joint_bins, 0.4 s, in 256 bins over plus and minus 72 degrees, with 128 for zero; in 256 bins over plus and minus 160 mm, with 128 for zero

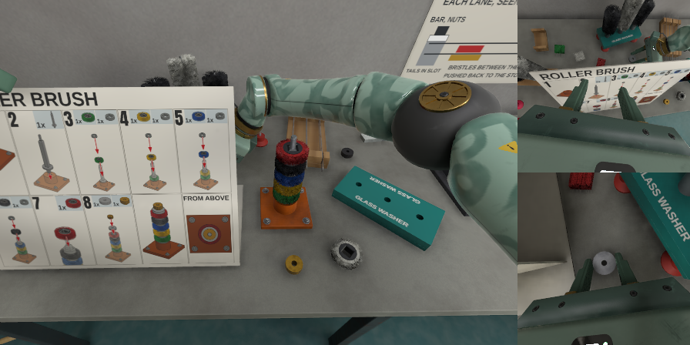R joints 111 -4 -119 48 -54 59 -73, 640 102 18, 0 54 -84, 100 0 1, 40. L joints 150 74 -94 120 -111 108 -3, 481 317 303, 51 -16 -84, -29 -96 0, 55. Torso joints 184. Base. Head 0 46. Camera 220 0 416, 70 0 -72, 0 -100 0

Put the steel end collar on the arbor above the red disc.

136 131 130 133 128 133 130 82 128 128 128 128 128 128 128 128 128 128 128 128 128 128
